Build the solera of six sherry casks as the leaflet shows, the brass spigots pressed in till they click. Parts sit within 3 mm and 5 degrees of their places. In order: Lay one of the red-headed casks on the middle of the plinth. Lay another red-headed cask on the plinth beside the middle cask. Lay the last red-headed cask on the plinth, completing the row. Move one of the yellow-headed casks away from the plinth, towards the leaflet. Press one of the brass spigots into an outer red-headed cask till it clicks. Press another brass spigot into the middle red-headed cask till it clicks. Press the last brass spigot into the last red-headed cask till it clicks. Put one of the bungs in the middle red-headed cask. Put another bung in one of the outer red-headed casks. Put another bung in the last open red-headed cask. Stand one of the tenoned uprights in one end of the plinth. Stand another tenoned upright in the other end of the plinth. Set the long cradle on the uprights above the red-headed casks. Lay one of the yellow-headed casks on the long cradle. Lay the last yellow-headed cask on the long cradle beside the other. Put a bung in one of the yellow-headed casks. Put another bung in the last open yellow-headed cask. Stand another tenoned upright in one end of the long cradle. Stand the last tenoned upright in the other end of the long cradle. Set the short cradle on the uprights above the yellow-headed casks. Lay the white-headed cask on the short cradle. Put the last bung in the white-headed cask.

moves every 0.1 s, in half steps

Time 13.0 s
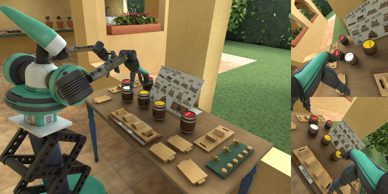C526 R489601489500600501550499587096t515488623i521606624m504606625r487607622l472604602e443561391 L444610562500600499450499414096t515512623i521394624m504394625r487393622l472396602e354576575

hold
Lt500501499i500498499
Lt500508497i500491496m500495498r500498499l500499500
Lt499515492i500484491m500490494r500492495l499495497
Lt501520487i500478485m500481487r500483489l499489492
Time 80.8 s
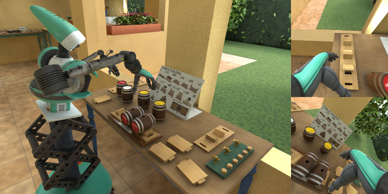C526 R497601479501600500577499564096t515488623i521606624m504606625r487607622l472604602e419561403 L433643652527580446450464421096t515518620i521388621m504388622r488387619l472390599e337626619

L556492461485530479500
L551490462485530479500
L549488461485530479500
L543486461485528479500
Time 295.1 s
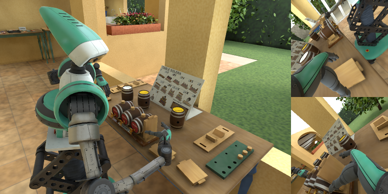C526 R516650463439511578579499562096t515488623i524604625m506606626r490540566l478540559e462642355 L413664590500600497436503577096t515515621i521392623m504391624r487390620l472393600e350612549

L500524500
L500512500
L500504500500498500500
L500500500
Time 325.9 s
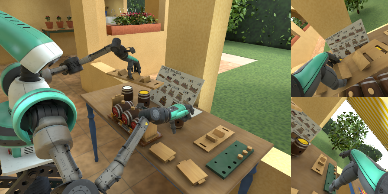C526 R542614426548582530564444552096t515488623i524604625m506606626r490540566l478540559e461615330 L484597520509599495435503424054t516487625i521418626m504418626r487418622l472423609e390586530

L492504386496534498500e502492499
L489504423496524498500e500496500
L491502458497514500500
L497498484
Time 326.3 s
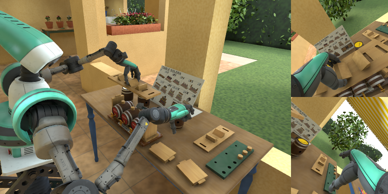C526 R542613426548582530564443552096t515488623i524604625m506606626r490540566l478540559e461615330 L482599501509599493422502438054t516487625i521418626m504418626r487418622l472423609e390585530

hold
hold
hold
hold
Lt500469493r501504499
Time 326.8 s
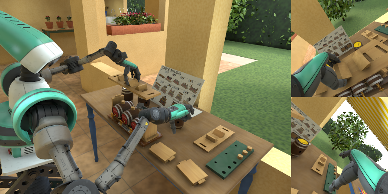C526 R542613426548582530564443552096t515488623i524604625m506606626r490540566l478540559e461615330 L482599501509599492422502438054t516487625i521418626m504418626r487418622l472423609e391585530

L497496500
hold
L497496500
hold
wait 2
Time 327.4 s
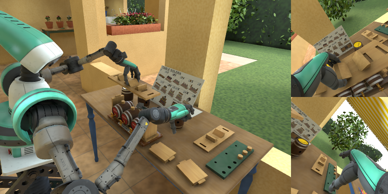C526 R542613426548582530564443552096t515488623i524604625m506606626r490540566l478540559e461615330 L482599501509599492422502438054t515487625i521418626m504418626r487418622l472423609e390585530

L500510500
L500528500
L502552499498500501500
L504568499497500503500e491530505
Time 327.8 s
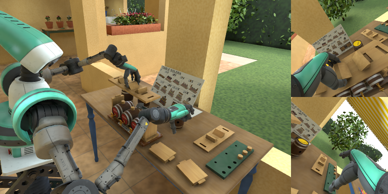C526 R542613426548582530564443552096t515488623i524604625m506606626r490540566l478540559e461615330 L482605501509599491422501438054t515487625i521418626m504418626r487418622l472423609e390589531

L504580499e493532504
L503576500498500501500e490534503
L502562499e493530501
L500544500e494520500
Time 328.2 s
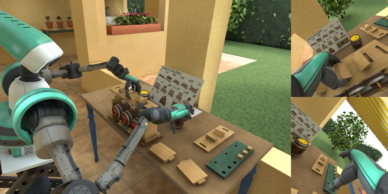C526 R542613426548582530564443552096t515488623i524604625m506606626r490540566l478540559e461615330 L483621501507599490422499438054t515487625i521418626m504418626r487418622l472423609e388595531

L499528498e496512501
L499516498
L499508498
hold
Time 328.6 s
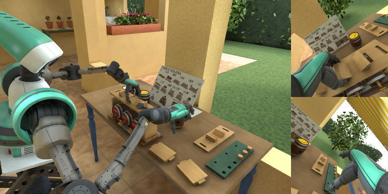C526 R542614426548582530564443552096t515488623i524604625m506606626r490540566l478540559e461615330 L483626501507599490422499438054t515487625i521418626m504418626r487418622l472423609e387598531

hold
hold
hold
L498500501
L498502501
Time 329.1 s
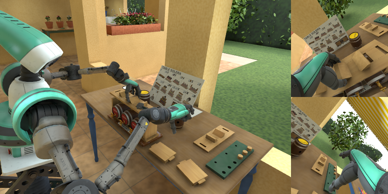C526 R542613426548582530564443552096t515488623i524604625m506606626r490540566l478540559e461615330 L483626501507599490422499438054t515487625i521418626m504418626r487418622l472423609e387598531

L498508501
L500510500500498500500
L500512500
L499512498
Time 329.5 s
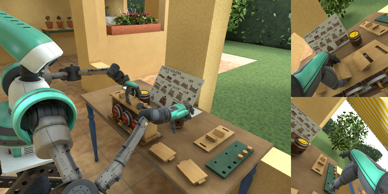C526 R542613426548582530564443552096t515488623i524604625m506606626r490540566l478540559e461615330 L483629501507599490422499437054t515487625i521418626m504418626r487418622l472423609e387599531

L497510500
L497508500
L500504500
L499504498
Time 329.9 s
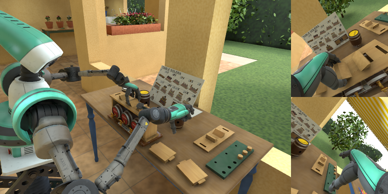C526 R542613426548582530564443552096t515488623i524604625m506606626r490540566l478540559e461615330 L483631501507599490422499437054t515487625i521418626m504418626r487418622l472423609e386600531

hold
L498500501
hold
hold
L499496498
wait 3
L499498498
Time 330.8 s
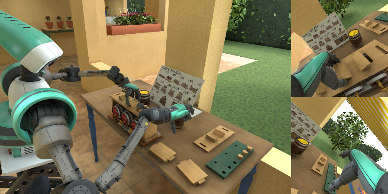C526 R542613426548582530564443552096t515488623i524604625m506606626r490540566l478540559e461615330 L483632501507599490422499437054t515487625i521418626m504418626r487418622l472423609e386601531

L499502498
L499504498
L500506500t500476496i500514498m501508498r500503500
Lt500492500i500505500m500503500r500501500
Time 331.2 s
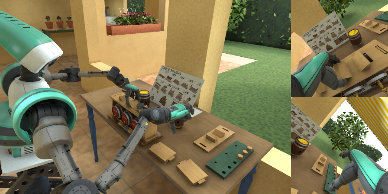C526 R542613426548582530564443552096t515488623i524604625m506606626r490540566l478540559e461615330 L483633501507599490422499437055t515488625i521418626m504418626r487418622l472423609e386601531

Lt500501500i500499500m500499500r500499500l500499500
Lt500501500i500498500m500498500r500498500l500498500
Lt500501500i500498500m500498500r500498500l500497500
Lt500501500i500498500m500497500r500497500l500497500
Lt500506500i500495500m500495500r500494500l500493500
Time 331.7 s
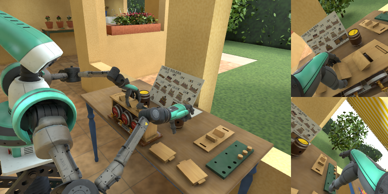C526 R542613426548582530564443552096t515488623i524604625m506606626r490540566l478540559e461615330 L483633501507599490422499437061t516491625i521415626m504415626r487415622l472419609e386601531

Lt500510500i500490500m500490500r500489500l501489499
Lt500511500i500489500m500490500r500489500l501488498
Lt499506500i500494500m500494500r500494500
Lr500499500l500497499
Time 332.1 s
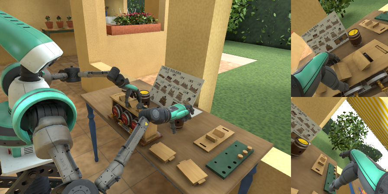C526 R542613426548582530564443552096t515488623i524604625m506606626r490540566l478540559e461615330 L483633501507599490422499437082t515501625i521405626m504405626r487404622l473407607e386601531

Ll500498500
L499496498
hold
Ll500499500
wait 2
L500496500
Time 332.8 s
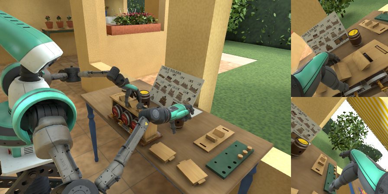C526 R542613426548582530564443552096t515488623i524604625m506606626r490540566l478540559e461615330 L483633501507599490422499437081t515501625i521405626m504405626r487405622l473405607e386601531

L498492501
L498486501
L500478500
L500470500
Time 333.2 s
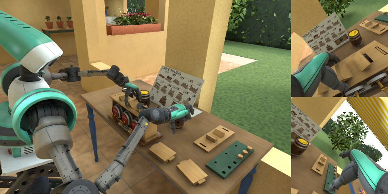C526 R542613426548582530564443552096t515488623i524604625m506606626r490540566l478540559e461615330 L483630501507599490422499437081t515501625i521405626m504405626r487405622l473405607e386600531

L500466500
L500472500
L500480500
hold
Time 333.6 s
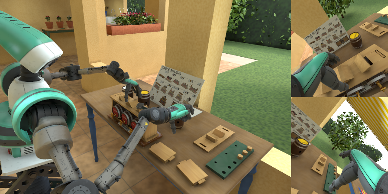C526 R542613426548582530564443552096t515488623i524604625m506606626r490540566l478540559e461615330 L483625501507599490422499437081t515501625i521405626m504405626r487405622l473405607e387598531

L501494502
hold
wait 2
Rt500499500i500503499m500501499
Rt500493497i500510495m500505497r500499505l501499501
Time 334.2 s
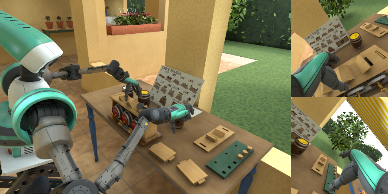C526 R542613426548582530564443552096t515488623i524605625m506606626r490540566l478540559e461615330 L483624501507599490422499437081t515501625i521405626m504405626r487405622l473405607e388598531

Rt499485492i499517491m499513492r498509529l501499516
Rt500480487i498520486m499518488r495543548l497520541
Rt500482486i498519485m498518486r495575538l492563539
Rm499513490r496578512l489584509
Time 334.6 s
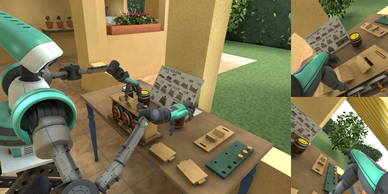C526 R542613426548582530564443552096t515470612i522624613m505623614r486576614l476557600e461615330 L483624501507599490422499437081t515501625i521405626m504405626r487405622l473405607e388598531

Rm499507494r502551492l493566485
Rr503518493l499527483
Rr502509495l500508491
R493502498501500502500 L495496504
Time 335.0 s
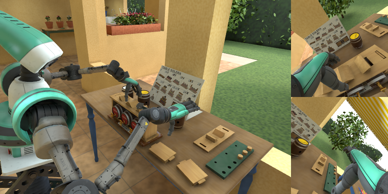C526 R542613426548582530564443552096t515464607i521630607m504630608r487626607l470622587e461615330 L483624501507599490422499437081t515501625i521405626m504405626r487405622l473405607e388598531

R485506495505502503500 L490492513499502498500
R474508491512506508500t500499499 L482480528497506497500e469490519
R465510490517510514500l500501499 L471466546499508493500
R463512497523512517500 L460452561501510489500
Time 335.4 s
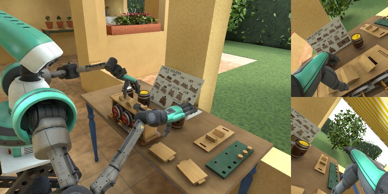C526 R537615424545582535569443545096t515464606i521630607m504630608r487630605l469625584e456622330 L480620507510599489420501440081t515501625i521405626m504405626r487405622l473405607e382596535

R468512506527512519500 L450450571504510486500
R477510517527512519500t500505505i500494505m500495505r500494505l502496505 L447450579507508484500
R485510523528512521500t500511510i500488510m500489510r500489509l503491510 L446454582510506484500
R492510531528510521500t500512509i500487510m500488510r500488510l503490511 L445456583511504485500
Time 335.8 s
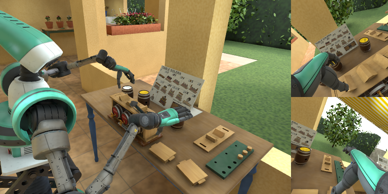C526 R532617427537580547580447527096t515468610i521625612m504626613r487625609l470622588e452630334 L470610523520598493418513445081t515501625i521405626m504405626r487405622l473405607e364596541

R496512535529508522500t500510507i500487509m500487509r500488509l501489510 L444460582512500487500e411488513
R498510541529508522500t500507504i500493504m500494504r500494504l500495504 L443464585515496487500e414484507
R500510547529506522500i500495503m500494503r500495503l500495504 L443466585517494489500
R504508551528504521500t500503502 L443470585516492491500
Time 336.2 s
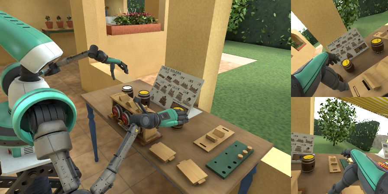C526 R531619436528573562589456512096t515479618i521613620m504614621r487615617l472610599e454636341 L459602541530595503420527446081t515501625i521405626m504405626r487405622l473405607e346593542

R507508557529504522500i500501500m500499500 L443474585519488494500
R511508562529502522500t500501500i500495502m500497501 L445476586520484496500
R514508566529500522500t500495497i500499500m500500501 L445482586521482500500
R515508574528500524500t500503501m500501500 L446492582521482503500
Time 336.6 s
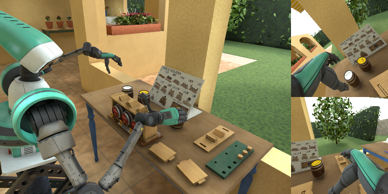C526 R533621450517562576595469504096t515480619i521609622m504611622r487613618l472608600e457642352 L447597559531593520427537442081t515501625i521405626m504405626r487405622l473405607e334592541

R519508581528498524500t500502501i500502499m500501500l499502498 L448502578520482504500
R525508589528496524500t502503502 L458508565517482504500
R531506592527494522500t500501500 L471510546512486505500
R538506594524494519500l499503498 L485510526508492504500
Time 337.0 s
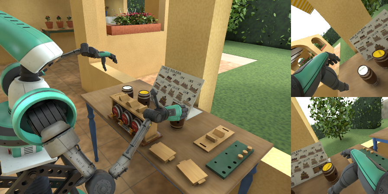C526 R538622468505548588599485502096t516482620i521611621m504612622r487613618l472608600e462645369 L438598574525591534433542439081t515501625i521405626m504405626r487405622l473405607e328591540

R543506594521494519500
R549506592519494516500l500503498 L498500501
R553506587515494511500l500500499
R548512572509496508500
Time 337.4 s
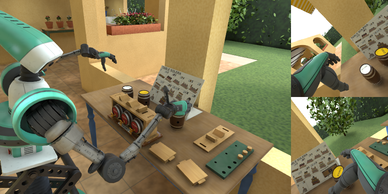C526 R547622488495536593600496507096t515482619i521611621m504612622r487613618l472610598e469641386 L438599575524590536433542439081t515501625i521405626m504405626r487405622l473405607e328592539

R538520551505498506500
R526526528503500503500l500501500
R513526510
R506520500
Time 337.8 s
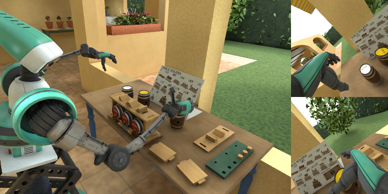C526 R553627496492533594600499509096t515482619i521611621m504612622r487613618l471611598e472638394 L438599575524590536433542439081t515501625i521405626m504405626r487405622l473405607e328592539

R502512499
R499506498
R499502498500500500500
hold
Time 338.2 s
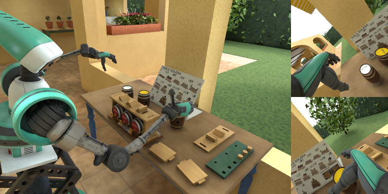C526 R553629496493533594600499508096t515482619i521611621m504612622r487613618l472610598e471638394 L438599575524590536433542439081t515501625i521405626m504405626r487405622l473405607e328592539

hold
hold
R500504500
R501510502
R500522503
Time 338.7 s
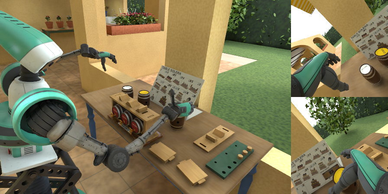C526 R553629496493533594600499508096t515482619i521611621m504612622r487613618l472610598e471639394 L438599575524590536433542439081t515501625i521405626m504405626r487405622l473405607e328592539

R500530506
R499540508501500502500
R499544508e497502500
R499552508
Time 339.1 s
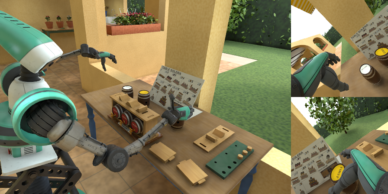C526 R553637498492533594600500509096t515482619i521611621m504612622r487613618l472610598e470639394 L438599575524590536433542439081t515501625i521405626m504405626r487405622l473405607e328592539

R501554510
R498558513
R498556513
R498554513
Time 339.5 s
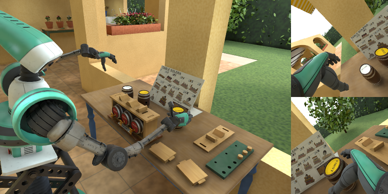C526 R553649500492533594600500509096t515482619i521611621m504612622r487613618l472610598e469640396 L438599575524590536433542439081t515501625i521405626m504405626r487405622l473405607e328592539

R499548511
R501536510
R499528508
R500516506
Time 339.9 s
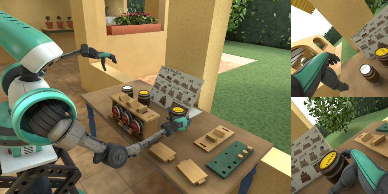C526 R553657503492533594600499509096t515482619i521611621m504612622r487613618l472610598e469639399 L438599575524590536433542439081t515501625i521405626m504405626r487405622l473405607e328592539

R500510503
R500502503
hold
hold
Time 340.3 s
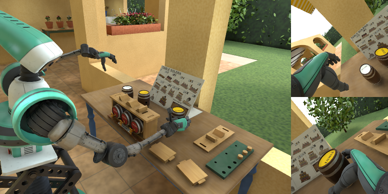C526 R553659503492533594600500508096t515482619i521611621m504612622r487613618l472610598e469639399 L438599575524590536433542439081t515501625i521405626m504405626r487405622l473405607e328592539

Rt500501501i500499501m500497502r500497502l500493505
Rt500506504i500494504m500492503r500491503l501489507
Rt500510505i500490505m500488503r500487503l501487507
Rt500511504i500488504m500488502r500488502
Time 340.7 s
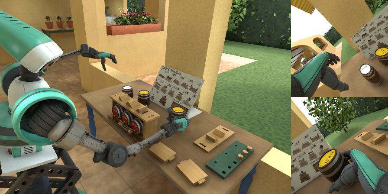C526 R553659503492533594600500508096t515489623i521605624m504603625r487603621l473598605e469639399 L438599575524590536433542439081t515501625i521405626m504405626r487405622l473405607e328592539

Rt500512502i500489502m500489501r500490501l500492504
Rt500506501i500503499m500488500r500488500l500499501
Rt500502501i500497501m500499500r500497500
Rt500521503i500488502m500495500r500498500
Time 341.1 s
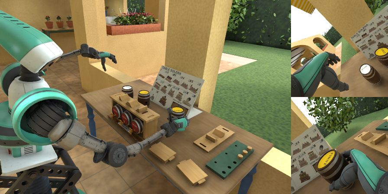C526 R553659503492533594600499508094t515490624i521601626m504597625r487595622l472596607e469639399 L438599575524590536433542439081t515501625i521405626m504405626r487405622l473405607e328592539

Rt501542502i499476503m500492500r500498500
Rt502547500i499478502m500489500r501495500
Rt502547499i499475501m500484499r501493501
Ri500473500m500483499l500497501
hold
Ri500475500
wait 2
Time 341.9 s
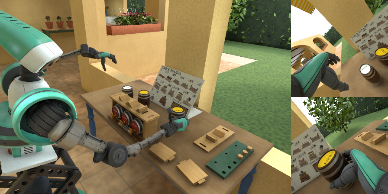C526 R553659503492533594600499508088t515495625i521598625m504597625r487596622l472593608e469639399 L438599575524590536433542439081t515501625i521405626m504405626r487405622l473405607e328592539

R500496500
R500490500
R500480500
R500468500
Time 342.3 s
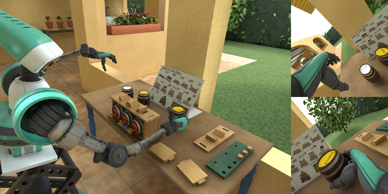C526 R553656503492533594600500508088t515495625i521597625m504597625r487596622l472593608e469639399 L438599575524590536433542439081t515501625i521405626m504405626r487405622l473405607e328592539

R499460498
R500458497
R499462498
R499470498
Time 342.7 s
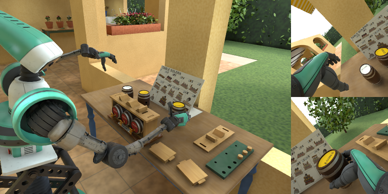C526 R553649503492533594600500508088t515495625i521598625m504597625r487596622l472593608e469639398 L438599575524590536433542439081t515501625i521405626m504405626r487405622l473405607e328591539

R499480498
hold
R498494501
hold
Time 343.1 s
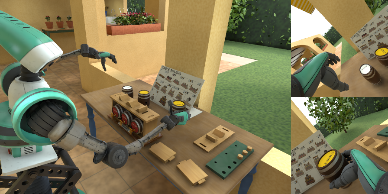C526 R553647503492533594600500508088t515495625i521598625m504597625r487596622l472593608e469639398 L438599575524590536433542439081t515501625i521405626m504405626r487405622l473405607e328592539

hold
hold
hold
Rt501546499i499474501m501484499
hold
R499496498
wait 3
R493486501497496497500
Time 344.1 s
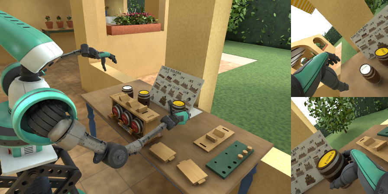C526 R552647503492533594600500509088t515495625i521598625m504597625r487596622l472593608e469639398 L438599575524590536433542439081t515501625i521405626m504405626r487405622l473405607e328592539

R484472503496490493500
R475452505493484485500
R468440506492480481500
R463434505489476478500
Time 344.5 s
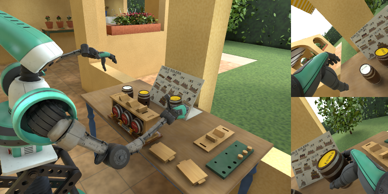C526 R547638504485540591597489521088t515495625i521598625m504597625r487596622l472593608e471638396 L438599575524590536433542439081t515501625i521405626m504405626r487405622l473405607e328592539

R460440505486474475500
R460442505488472473500e526476478
R460448505488472473500
R461450504488474473500
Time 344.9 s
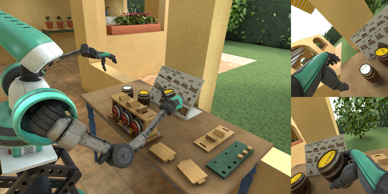C526 R538627505478552583588474540088t515495625i521598625m504597625r487596622l472593608e476634392 L438599575524590536433542439081t515501625i521405626m504405626r487405622l473405607e328592539

R459454504488474473500
R459456504488474476500
R458460507488472476500
R460460505488474473500
